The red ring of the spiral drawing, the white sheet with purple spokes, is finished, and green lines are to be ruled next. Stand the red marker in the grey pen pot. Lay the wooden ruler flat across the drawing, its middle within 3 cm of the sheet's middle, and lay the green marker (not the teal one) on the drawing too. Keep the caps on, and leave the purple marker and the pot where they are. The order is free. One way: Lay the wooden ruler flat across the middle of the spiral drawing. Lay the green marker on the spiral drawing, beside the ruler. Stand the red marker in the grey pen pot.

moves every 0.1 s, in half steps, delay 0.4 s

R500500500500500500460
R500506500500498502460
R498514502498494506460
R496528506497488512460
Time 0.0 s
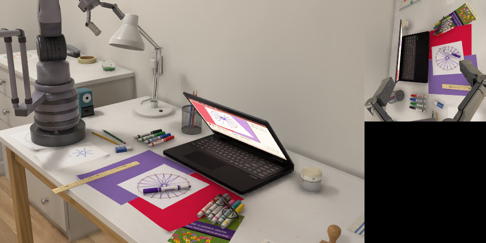C520 R453544566568571482448531420092

R493544508495482518460
R491558507494478524464
R491564507492474525500
R491564509492474527500
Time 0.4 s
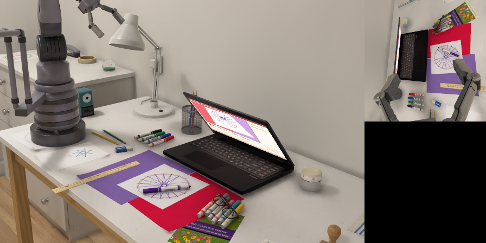C520 R453546566567572484449528419075

R489564509492474527500
R489564509494474528500
R489566509494474528500
R491564509492474527500
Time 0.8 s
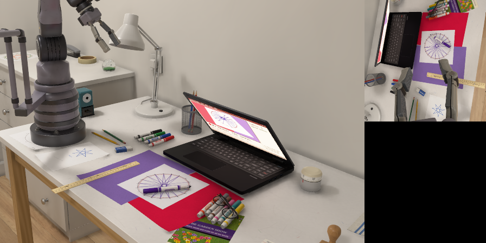C520 R451559568556582490460516410038

R491564507492474525500
R489564507492474525500
R489564507492474527500
R489564509492474527500
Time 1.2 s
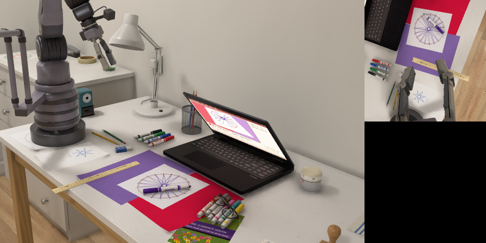C520 R449572570540591495476505403034

R491564509492474527500
R491564509492474527500
R489564507492474527500
R489564507492474525500
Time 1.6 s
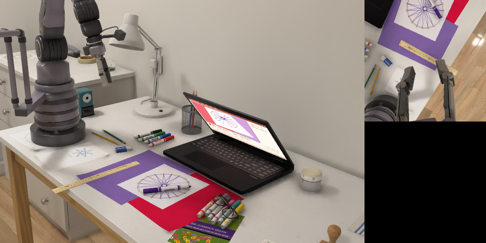C520 R447586572523597495495496400034

R489564507494474526500
R489564507494474528500
R491564507492474527500
R491562509492474527500
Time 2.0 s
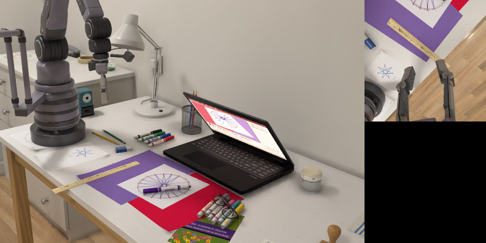C520 R445599573505600492515491402034

R491562507492474527500
R489562507492474525500
R489564507492472525500
R491564507492472527500
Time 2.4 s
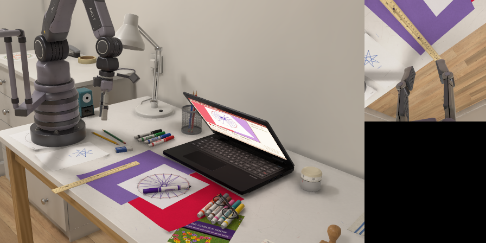C520 R443613575488598486536491407034

R494562506490474527500
R494564506492478523500
R494570506495482518500
R496564502497488510500
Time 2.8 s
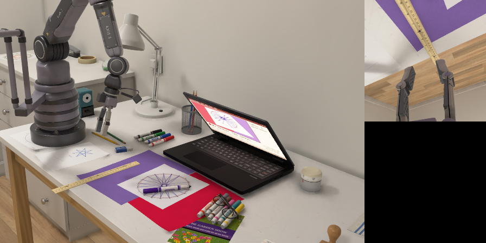C520 R440626577473593476555495416034

R500550500
R500532500
hold
R500502500
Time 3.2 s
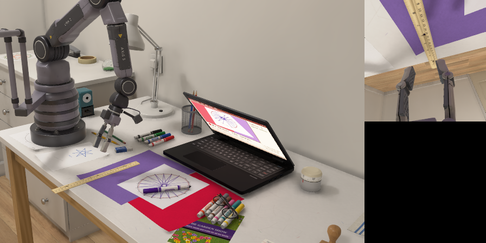C520 R439641579463587467567500426034

hold
hold
R500502496504492504500
R501506492509480509500
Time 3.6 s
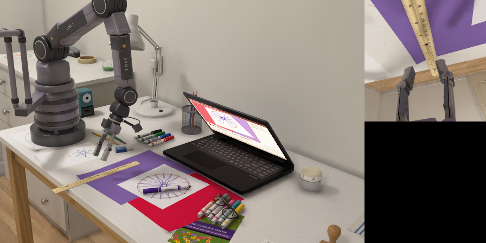C520 R439646579463587467568501426034

R500508494517460515500
R500504498524442522500
R500500500532428529500
R500500500536418533500
R500500500537412535500
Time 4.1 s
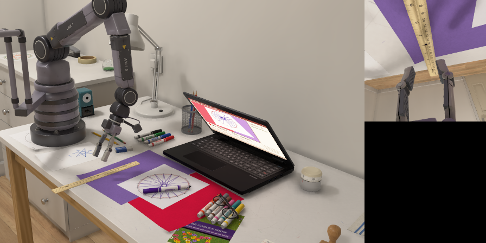C520 R439647578463587467572505431034

R500500500539410535500
R500500500541410535500
R500500500539410535500
R500500500539410535500
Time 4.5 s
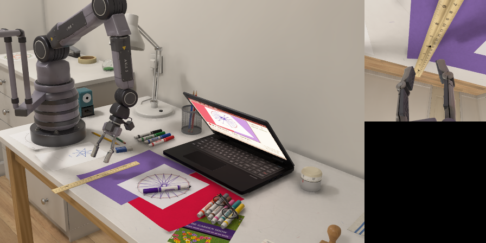C520 R439647577463586466592531477034

R500500500539410535500
R500500500539410535500
R500500500539410535500
R500500500539410535500
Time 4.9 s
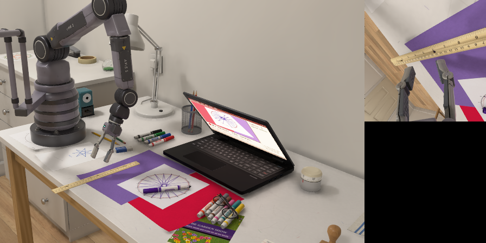C520 R439647577463587466574549545034

R502500500539410535500
R500500500537414535500
R500500500534420531500
R500502498528436524500
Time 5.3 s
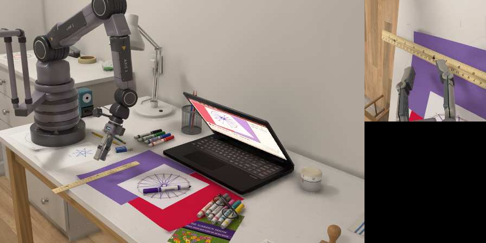C520 R439647577463587467516541590034

R500506494521452520500
R501508492513472511500
R500504496506488504500
hold
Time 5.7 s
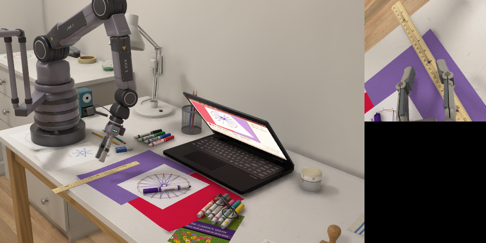C520 R439647577463587467452513587034

hold
R500502500
R498506498
R496514496
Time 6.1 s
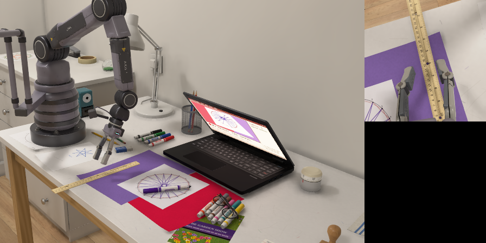C520 R439648576463587467433499574034

R494528494
R493538491
R491540491
R492536493
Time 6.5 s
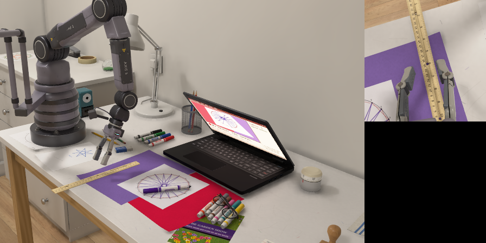C520 R439649576463587467433500574034

R496526496
R498518498
R500510500
R500506500
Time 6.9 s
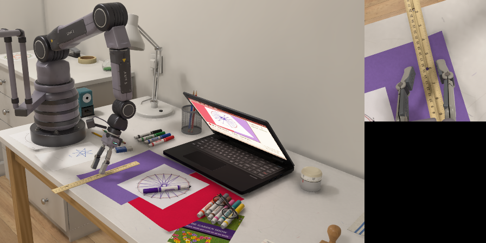C520 R437657575463587467433499574034

hold
hold
hold
R500506500498500500490
